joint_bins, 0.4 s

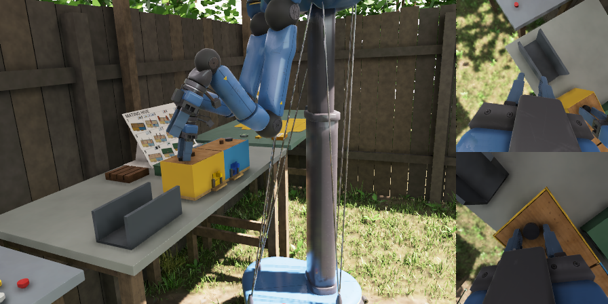R joints -47 21 87 -4 -98 20, 450 151 154, 19 9 -98, 43 -90 0, 45. L joints 35 7 133 10 -109 -12, 451 433 305, 51 16 -85, 31 -95 0, 32. Torso joints 787. Base. Camera 341 1495 505, -4 -97 -25, -100 6 -6

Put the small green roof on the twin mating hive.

129 127 142 127 117 122 137 128 128 129 128 128 128 88 128 128 128 128
